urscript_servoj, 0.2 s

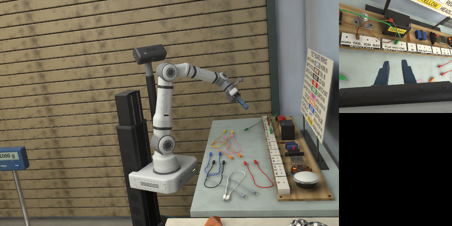R joints -59 6 107 -50 60 52, 437 343 1004, 69 -13 -71, 32 -83 46, 26. Torso joints 307. Base. Camera 1146 -1566 1534, -53 81 -25, 85 51 -12
servoj([-1.0296, 0.1010, 1.8674, -0.8659, 1.0443, 0.9082])
rq_move(195)
set_torso([0.307])
set_base([0.000, 0.000, 0.0000])

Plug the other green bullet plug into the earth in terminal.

servoj([-1.1126, 0.2791, 1.6094, -0.7248, 1.3539, 0.6346])
